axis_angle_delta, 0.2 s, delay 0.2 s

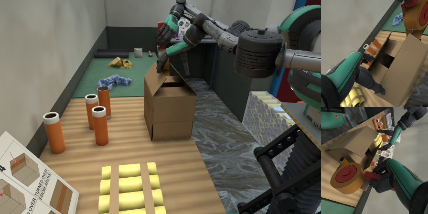R 542 -506 379, 58 2 -81, -18 98 -11, 16, tips 16 33 124, 21 64 125, 3 62 125, -12 58 122, -28 59 108. L 475 -260 312, 0 0 -100, -97 23 0, 96, tips 15 12 123, 21 -104 125, 4 -105 126, -13 -106 122, -28 -103 103. Base. Camera 476 616 599, 5 -88 -47, -100 -7 4

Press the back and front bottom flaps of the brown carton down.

right position: -0.1 0.0 0.2; rotation: -0.96 0.27 0.10 0.3; gripper: 0.0; thumb: 0.0 3.8 -2.0; index: -0.2 -2.6 -1.1; middle: 0.1 -1.0 -0.4; ring: 0.0 -0.3 -0.1; little: 0.0 0.0 0.0
left position: 0.0 0.1 -4.8; rotation: 0.01 -0.06 -1.00 4.9; gripper: 9.2; thumb: 0.0 -0.6 0.2; index: 0.1 0.1 0.0; middle: 0.0 0.6 0.0; ring: 0.0 0.6 0.0; little: 0.0 0.4 0.3
base: 0.0 0.0 0.0
